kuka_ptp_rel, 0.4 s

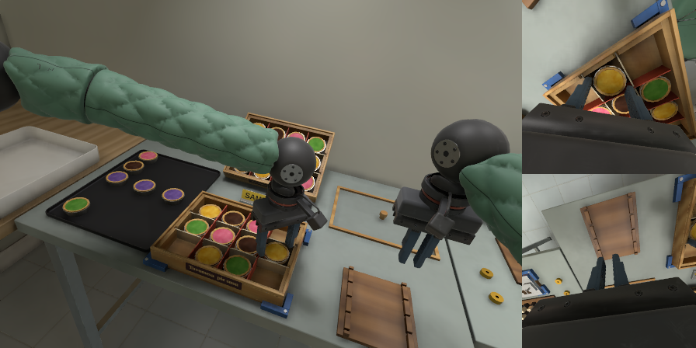R joints 92 106 -73 122 99 -106 38, 432 -676 142, 0 0 -100, 36 93 0, 14. L joints 109 -18 -100 82 110 -77 120, 541 -459 44, 0 0 -100, -40 92 0, 60. Torso joints 455. Camera 82 -356 513, 84 -9 -53, -4 -99 11

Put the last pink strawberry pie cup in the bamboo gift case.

L: PTP_REL {A1 0.26, A2 0.26, A3 0.37, A4 -0.05, A5 0.20, A6 -0.41, A7 -0.23}
